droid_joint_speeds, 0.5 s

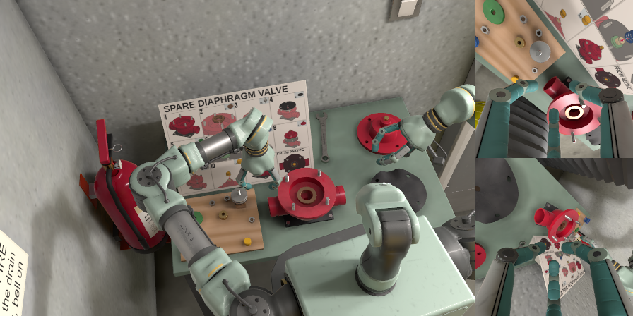R joints 51 75 -47 120 -87 76 114, 403 -242 218, 11 70 -71, 11 70 71, 29, tips 0 -23 146, 20 11 146, -19 11 146. L joints 91 24 -94 101 -123 104 23, 482 74 157, 0 0 -100, 93 -36 0, 57, tips 0 36 146, 32 -18 147, -32 -18 146. Torso joints 384. Camera -220 238 1307, 57 -9 -82, -29 -95 -10

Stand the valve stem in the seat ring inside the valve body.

[-0.03, 0.00, 0.01, 0.00, 0.00, -0.01, -0.01, 0.79, 0.000, 0.000, 0.000, 0.000, 0.000, 0.000, 0.000, 0.000, 0.000, -0.21, 0.21, 0.15, -0.09, -0.21, 0.08, 0.88, 0.60, 0.000, 0.000, 0.000, 0.000, 0.000, 0.000, 0.000, 0.000, 0.000, 0.005]
